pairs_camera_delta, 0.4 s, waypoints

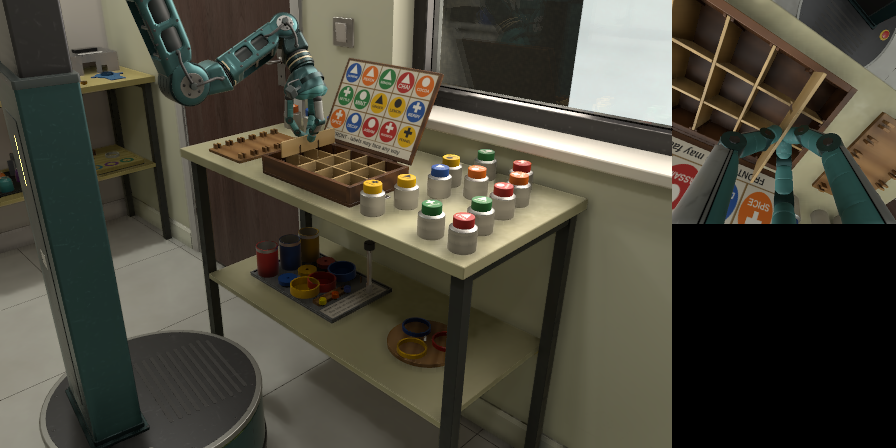R -67 -209 1462, 2 91 40, -68 -28 68, 0, tips 0 -11 152, 6 3 151, -5 3 152. Base. Camera 498, -1 -91 -42

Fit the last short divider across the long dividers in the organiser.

position x=+0 y=+5 z=+2 rotation rx=-0.5 ry=+0.0 rz=-0.1 grip=+21 thumb thumb_x=+0 thumb_y=+24 thumb_z=-15 index index_x=-25 index_y=-14 index_z=-21 middle middle_x=+25 middle_y=-13 middle_z=-20
